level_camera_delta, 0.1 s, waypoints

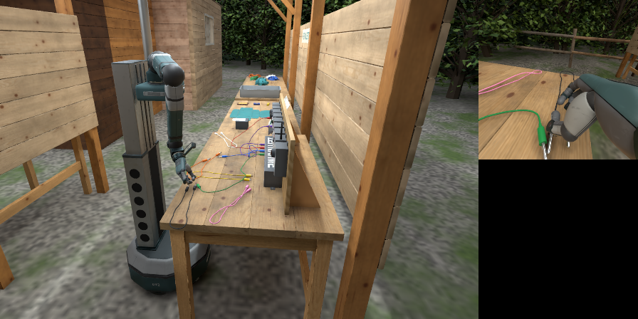R -215 628 1176, 58 78 -21, -21 -10 -97, 8, tips 17 31 106, 18 63 108, 6 43 75. Base. Camera 1509, 0 39 92, 100 -1 0

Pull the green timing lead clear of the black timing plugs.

R513500495476454553499t500501500i500500500m500500499 B500500500
